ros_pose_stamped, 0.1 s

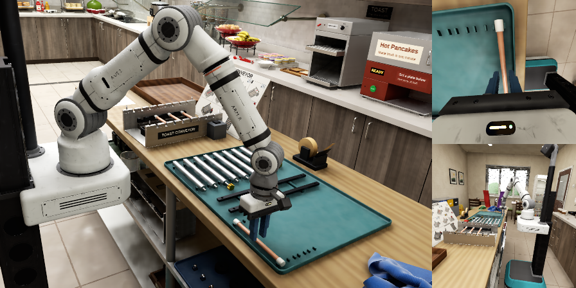R 394 -435 35, 0 0 -100, -100 -2 0, 21. Base. Camera -152 -1054 635, 50 77 -39, 85 -52 6
pose: {position: {x: 0.3944, y: -0.4351, z: 0.0346}, orientation: {x: -0.713, y: 0.702, z: 0.000, w: 0.003}}
gripper: {position: 0.0212}
base: {forward: 0.0000, left: 0.0000, turn_left: 0.000}

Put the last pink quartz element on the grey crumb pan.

pose: {position: {x: 0.3941, y: -0.4361, z: 0.0174}, orientation: {x: -0.713, y: 0.701, z: -0.001, w: 0.001}}
base: {forward: 0.0001, left: 0.0000, turn_left: 0.000}
